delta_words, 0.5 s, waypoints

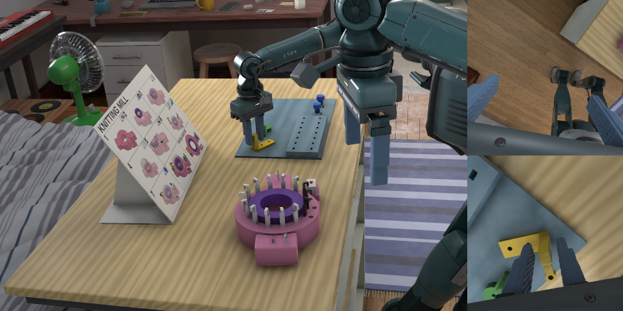R -18 757 1551, 0 100 0, -78 0 -63, 28. L 138 413 766, 0 100 0, -11 0 99, 110. Base. Camera 800, -5 46 89, 100 10 0

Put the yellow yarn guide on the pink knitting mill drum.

R right 0 tipaway 0 close 28 B500500500
